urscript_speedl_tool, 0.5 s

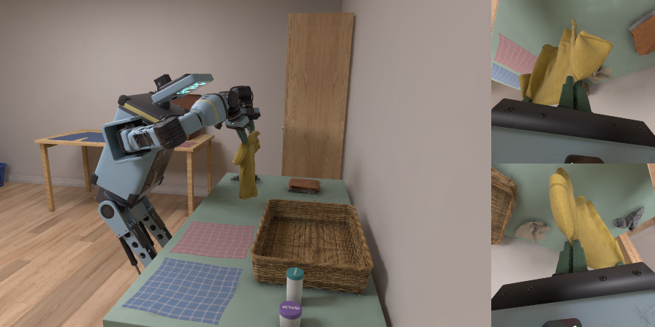R 0 295 1535, 35 87 33, -68 0 73, 3. L 35 291 1715, 21 88 -43, 91 -2 41, 3. Base. Camera 622, 0 25 97, 100 -1 0

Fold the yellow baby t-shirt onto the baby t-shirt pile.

speedl(in_tool([-0.055, -0.004, -0.066, 0.05, -0.06, -0.04]), a=5) # right
rq_move(254) # right
speedl(in_tool([-0.032, 0.015, -0.065, -0.02, -0.10, 0.01]), a=5) # left
rq_move(255) # left
set_base([0.000, 0.000, 0.000])
